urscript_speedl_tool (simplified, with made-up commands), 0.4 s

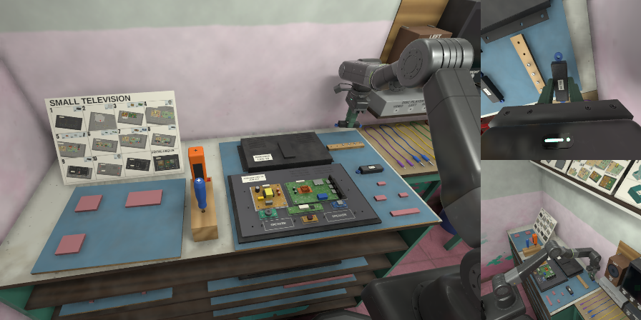R 465 547 872, 0 100 0, 5 0 100, 27. Base. Camera 637, 0 66 75, 100 0 0

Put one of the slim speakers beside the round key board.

speedl(in_tool([0.119, -0.186, -0.015, -0.01, 0.01, 1.10]), a=5)
rq_move(255)
set_base([0.000, 0.000, 0.000])
